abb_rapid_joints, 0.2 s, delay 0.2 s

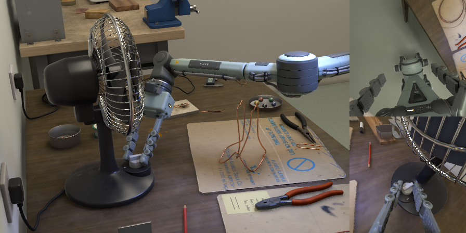R joints 93 47 94 70 133 95 78, 340 -845 810, 72 -20 -67, -27 -96 0, 31. L joints 148 17 -106 87 -35 98 -114, 408 1 1100, 0 0 -100, 0 -100 0, 116. Torso joints 235. Camera 1388 -554 1382, -90 -17 -40, -16 99 -5
T_ROB_R: MoveAbsJ [92.8,47.1,94.1,70.5,133.3,95.0,78.4], vmax, fine, tool0;
T_ROB_R: g_MoveTo 30.6;
T_ROB_L: MoveAbsJ [148.4,17.3,-105.6,87.0,-35.3,98.3,-114.0], vmax, fine, tool0;
T_ROB_L: g_MoveTo 116.0;
Set_torso [234.8];

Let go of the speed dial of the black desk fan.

T_ROB_R: MoveAbsJ [92.7,47.2,94.0,70.2,133.1,94.9,78.5], vmax, fine, tool0;
T_ROB_R: g_MoveTo 0.0;
T_ROB_L: MoveAbsJ [148.4,17.2,-105.6,87.0,-35.3,98.3,-114.0], vmax, fine, tool0;
